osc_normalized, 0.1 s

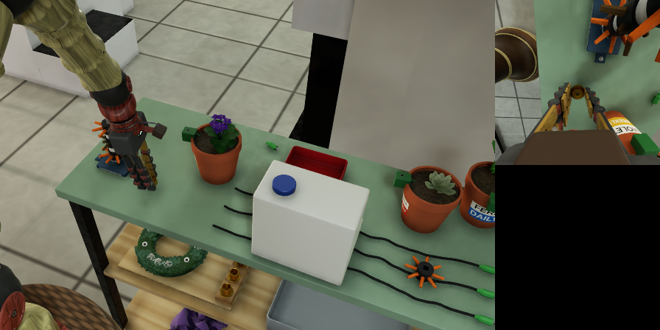R 540 153 50, 10 -11 -99, 96 27 6, 29. Base. Camera -65 -453 914, 62 34 -70, 49 -87 1

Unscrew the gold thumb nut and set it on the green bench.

[-0.006, -0.003, 0.003, -0.075, -0.064, 0.049, 1.00, 0.000, 0.000, 0.000]
